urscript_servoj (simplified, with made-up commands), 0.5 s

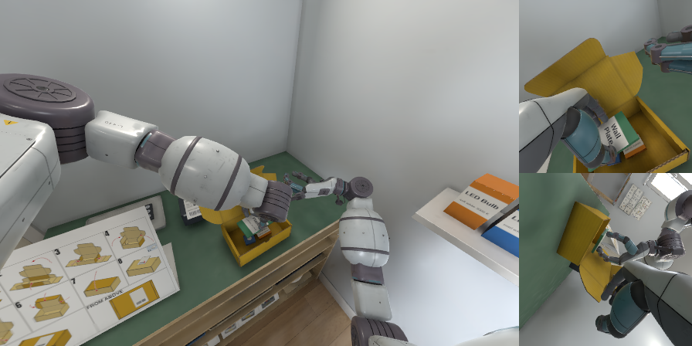R joints 26 13 20 101 99 -86 -151, 680 -250 1062, 86 51 1, -51 86 7, 32, tips 21 31 153, 30 84 154, 6 84 154. L joints 113 13 -118 120 57 -89 136, 546 -74 993, 1 1 -100, -92 -39 -2, 54, tips 22 -25 153, 30 -99 155, 5 -100 155. Torso joints 540. Base. Camera 150 -16 1530, 77 -14 -62, -18 -98 0
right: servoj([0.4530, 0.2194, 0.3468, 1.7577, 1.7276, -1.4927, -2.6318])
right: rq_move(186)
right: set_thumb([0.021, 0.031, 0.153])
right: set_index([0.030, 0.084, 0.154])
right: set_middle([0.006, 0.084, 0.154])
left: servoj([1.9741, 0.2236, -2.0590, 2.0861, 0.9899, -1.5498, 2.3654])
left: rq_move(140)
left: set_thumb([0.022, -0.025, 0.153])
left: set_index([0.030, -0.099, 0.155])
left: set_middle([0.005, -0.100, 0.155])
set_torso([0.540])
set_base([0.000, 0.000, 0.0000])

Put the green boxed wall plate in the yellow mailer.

right: servoj([0.4553, 0.2203, 0.3479, 1.7611, 1.7292, -1.4927, -2.6293])
right: rq_move(187)
left: servoj([1.8639, 0.2223, -2.0604, 2.0516, 0.8925, -1.5799, 2.3661])
left: rq_move(171)
left: set_thumb([0.023, -0.034, 0.152])
left: set_middle([0.006, -0.093, 0.154])
set_torso([0.539])
set_base([0.000, 0.000, -0.0001])
